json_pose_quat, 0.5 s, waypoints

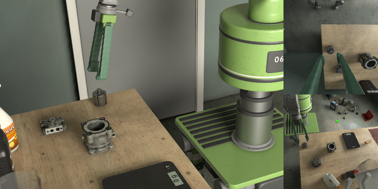R 61 -702 137, 2 -25 -97, 99 14 -2, 58. Camera 1480 -1014 833, -83 28 -49, 35 94 -5
{"arm": {"position": [0.061, -0.702, 0.137], "rotation": [0.089, 0.651, 0.748, -0.089], "gripper": 0.058}}

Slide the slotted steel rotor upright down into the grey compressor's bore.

{"arm": {"position": [0.060, -0.710, 0.121], "rotation": [0.095, 0.706, 0.695, -0.098]}}
